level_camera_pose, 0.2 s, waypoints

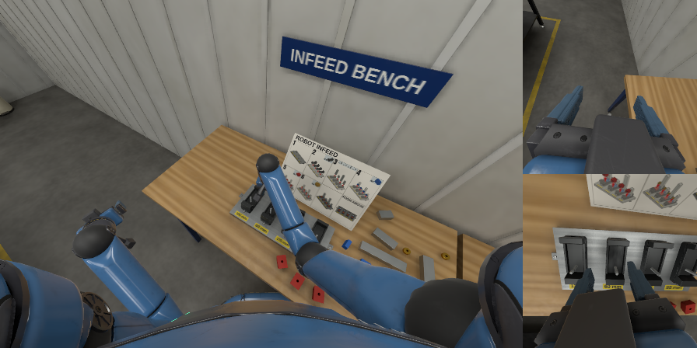R 41 711 430, 9 99 8, 94 -6 -33, 62. L -517 586 274, -56 60 57, 68 -5 73, 94. Base. Camera 851, 0 80 61, 100 0 0
R510678357509599508594494467062 L371647319444560557568495573094 B500500500

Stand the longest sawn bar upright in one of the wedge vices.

R525676351517597516598485487062 L371646318
